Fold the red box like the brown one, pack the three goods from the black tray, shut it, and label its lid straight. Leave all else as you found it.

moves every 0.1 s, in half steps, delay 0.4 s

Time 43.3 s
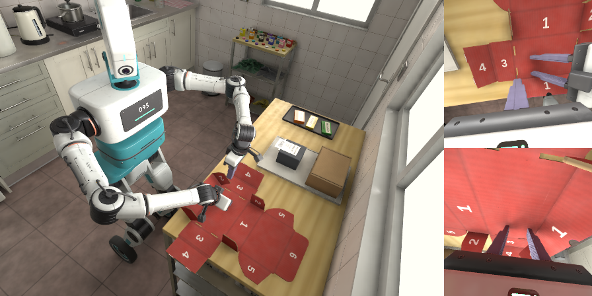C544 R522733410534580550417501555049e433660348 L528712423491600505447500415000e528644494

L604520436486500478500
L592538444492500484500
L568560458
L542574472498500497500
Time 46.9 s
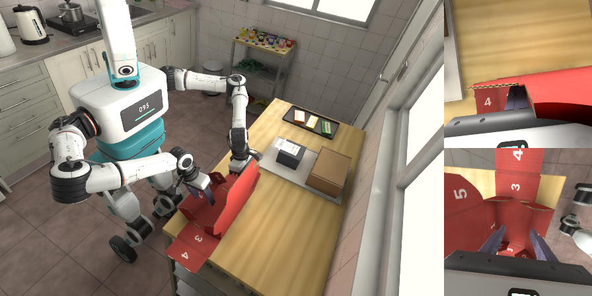C544 R497710391531595504419524554068e420625343 L544717413523596485447499415000e528644498

R500502500499500503500
hold
hold
hold
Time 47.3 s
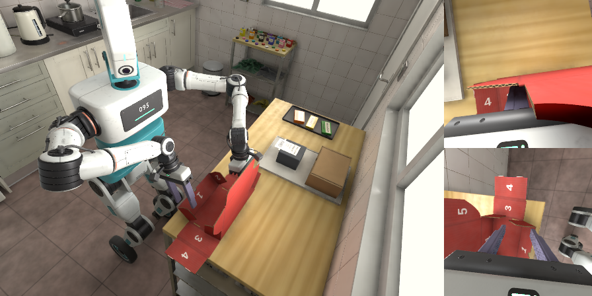C544 R483709386530594482421535550068e418618344 L544717413523596485447499415000e528644498

hold
R502502499
R502504499
hold
R502502499
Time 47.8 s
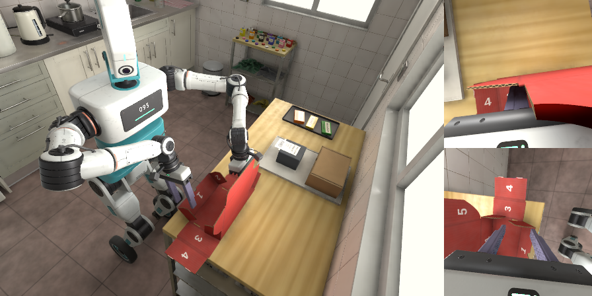C544 R483709386529594482420534550068e418618345 L544717413523596485447499415000e528644498

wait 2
R497512499
R492522498
R491532497
R496534493
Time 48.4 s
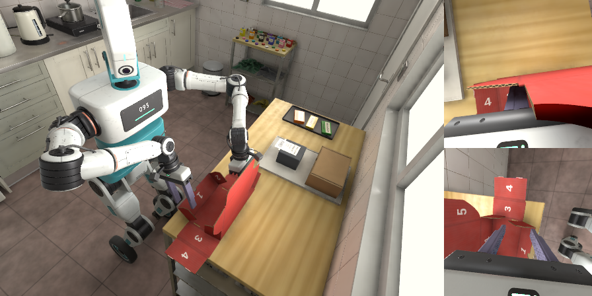C544 R483709386529594482420534550068e419618345 L544717413523596485447499415000e528644498

R509524489
R523508485e504500502
R529498483501500502500
R534490482502500503500
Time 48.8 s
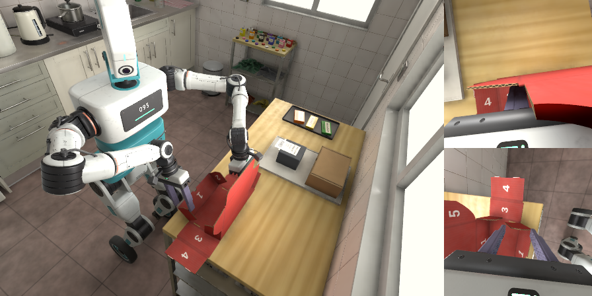C544 R481715385529594482420534550068e419621344 L544717413523596485447499415000e528644498

R537492480504500507500
R539498479509502511500
R539504476512506514500
R541508475511508517500
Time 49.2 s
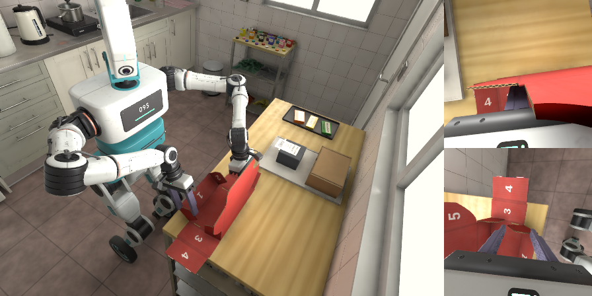C544 R486716382528594482420533550068e420622344 L544717413523596485447499415000e528644498

R538514477512506518500
R534518480515506519500
R528522481512504518500
R524524486509502513500
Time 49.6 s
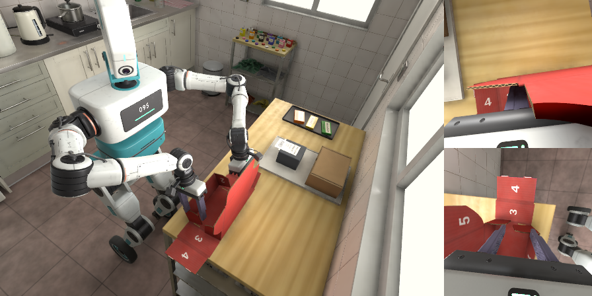C544 R494715378518598489419521554068e422624345 L544717413523596485447499415000e528644498

R516526492506502508500
R508530497502500503500
R504530499500500500500
R503532498
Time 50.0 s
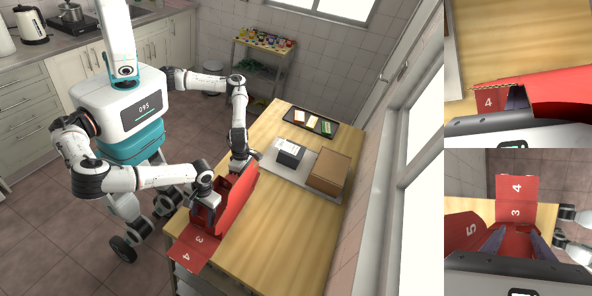C544 R500717374503600498419503558068e430630348 L544717413523596485447499415000e528644498

R504532499 L498526504
hold
hold
L497512502
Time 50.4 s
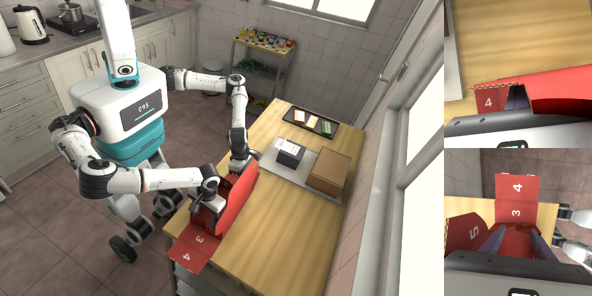C544 R501718373499600501419498558069e433632349 L544717413524596485447499415000e528644498

L496498505
L496478512502500506500
R499532498 L499460524498500508500
L499470560497502517500
L502488594492502524500
L512506609490500528500
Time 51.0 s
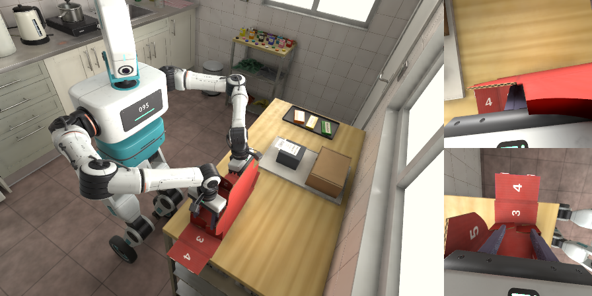C544 R502718373499600501418498558069e434633350 L543717414522596486447500415000e528644498

L524522609491500530500
L538538602493502529500
L548548591490502528500
L539558563489500524500e486524540
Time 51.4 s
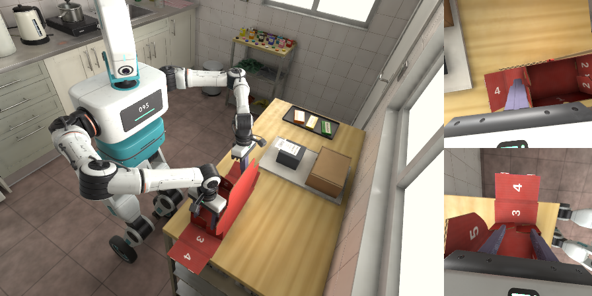C544 R502718373499600501418499558069e433633349 L542710427511598482447491416000e529643514

L523562531488500518500
L504554499491500511500
L491540479493500507500
L485518469488500508500
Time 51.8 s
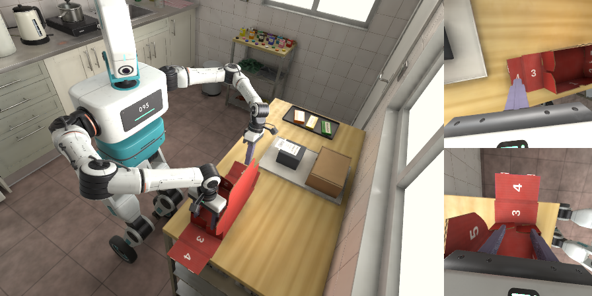C544 R502718373499600501418499558069e433633349 L549717450490596474450473418000e525649535

L485502469482500509500
L486492471476500514500
L486490471475500517500
L487500470482500512500
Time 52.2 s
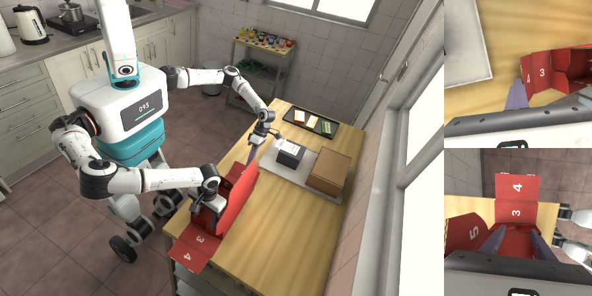C544 R502718373499600501418499558069e433632349 L551728452480592466454461421000e524654537

L488516472492500506500
L490530478503500498500
L493536486512500492500
L496526491514500493500
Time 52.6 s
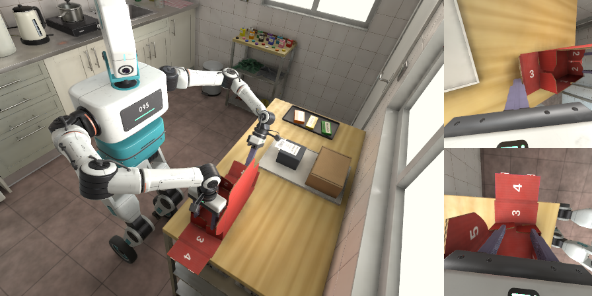C544 R502718373499600501418499558069e433633349 L547727446472583452458444429000e523658538

L498512494511500495500
L497496492
L496484491
L493472486498500501500
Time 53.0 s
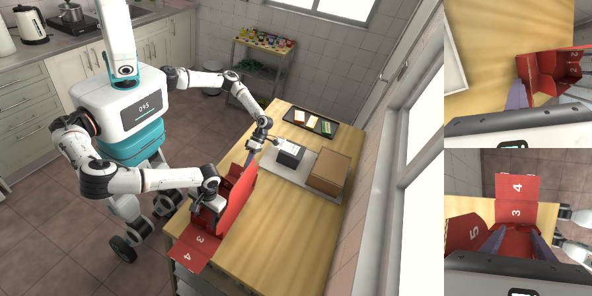C544 R502718373499600501418499558069e433633349 L545731442472583452458444428000e524660536

L490466481495500503500
L488462474492500506500e503484498
L485462469490502507521e504486495
L480462463490502507500e503496493
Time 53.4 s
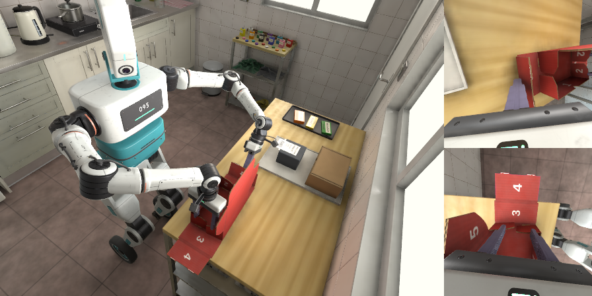C544 R502718373499600501418499558069e433633349 L544730441475586456457449426000e524658534

L477468458488500508540
L478478459490500507537
L482488466494500506528
L486494471495500503500
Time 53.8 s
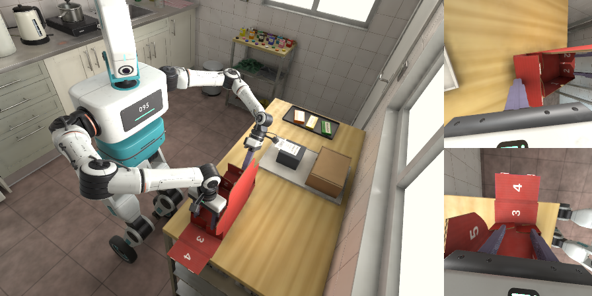C544 R502718373499600501418499558069e433633349 L542722437472583451458444429000e525656534

L488502474498500501505
L488506474504500499500
L487508470509500496500
L485512467513500491500
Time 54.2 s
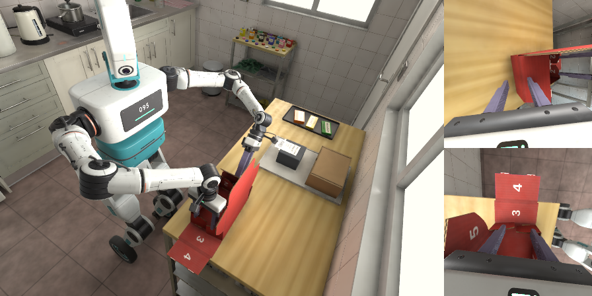C544 R502718373499600501418499558069e433633349 L537716429468578446460437433055e525656532

L485516467518500488500
L485520469523500487500
L487520473527500487495
L492522481529500486500
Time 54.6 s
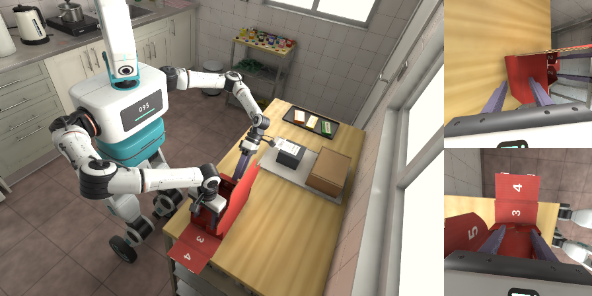C544 R502718373499600501419499558069e433633349 L534716423469579448460439431060e527656528

L498522489529500483484
L499522496529500483500
Re501512497 L498522494526500485490e496476440
L499526496526500485490
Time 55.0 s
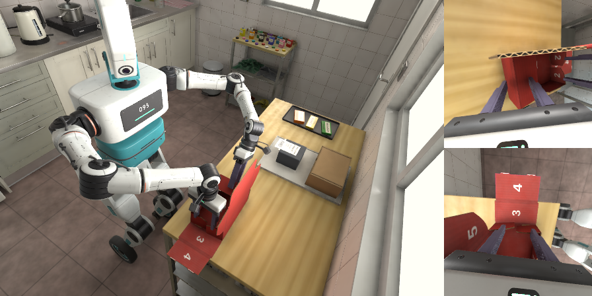C544 R502718373499600501419499558069e433633349 L530719417477589461455455423060e529652516

L498528497523502487492
L499528498518500491494
L499530498511500495500
L500528500506500498500
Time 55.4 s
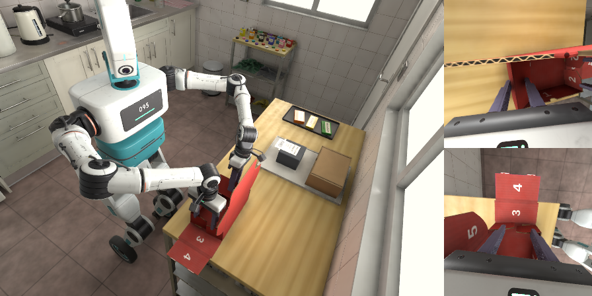C544 R502718373499600501418499558070e433633349 L530722417490598482451480415037e529646503

L502524503504500499489
L504518507
L509512511501500502480
L509510511
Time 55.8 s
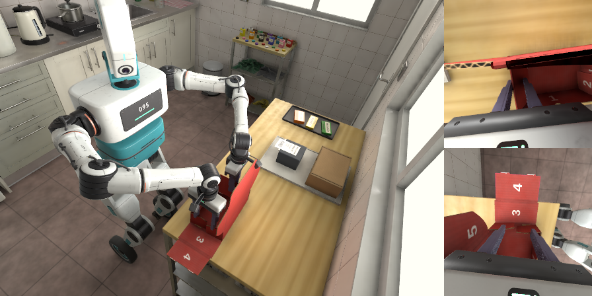C544 R502718373499600501418499558070e433633349 L531724418500600498450498414030e527643493

L508508509
hold
hold
hold
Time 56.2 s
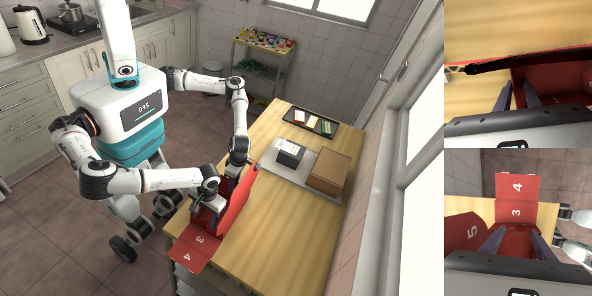C544 R502718373499600501418499558070e433633349 L531726419500600500449500414029e527644492

L504504502500500500494
hold
L504504499
hold
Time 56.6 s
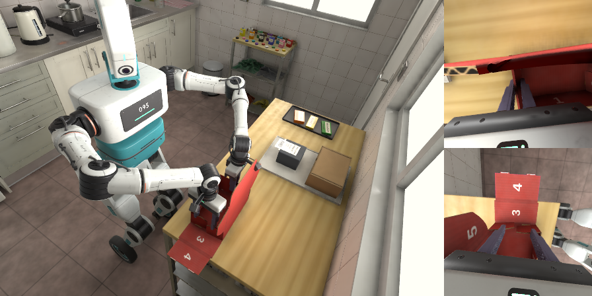C544 R502718373499600501419499558069e433633349 L532727420500600500449500414015e528644493

hold
hold
hold
hold
